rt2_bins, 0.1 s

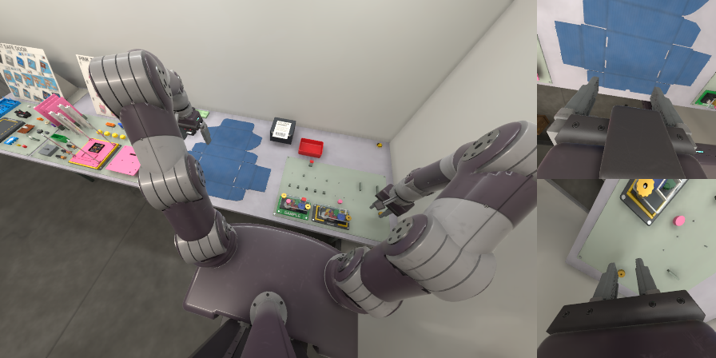R 341 -337 92, -1 1 -100, 66 75 0, 33. L 416 417 213, 0 0 -100, 0 -100 0, 94. Base. Camera 6 17 750, 48 12 -87, 24 -97 0

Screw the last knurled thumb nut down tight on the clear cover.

0 133 118 116 128 129 164 165 128 128 128 128 128 128 0 128 128 128
